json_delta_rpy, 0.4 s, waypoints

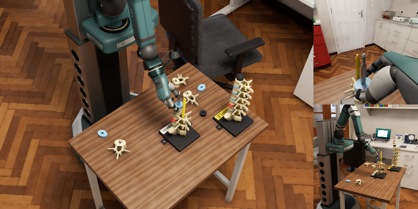R 530 -58 953, 48 39 -79, 63 -77 0, 20, tips 16 22 124, 15 70 125, 7 44 68. Base. Camera 1212 -777 2183, -47 42 -78, 66 75 0

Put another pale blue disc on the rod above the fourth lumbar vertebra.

{"arm": {"position": {"x": -0.1, "y": -0.2, "z": -33.2}, "rotation": {"roll": 0.0, "pitch": -0.1, "yaw": 0.0}, "grip": 0.06, "thumb": {"thumb_x": 0.0, "thumb_y": 4.8, "thumb_z": -0.9}, "index": {"index_x": 0.5, "index_y": -4.7, "index_z": -0.9}, "middle": {"middle_x": 0.0, "middle_y": 0.0, "middle_z": 0.2}}}
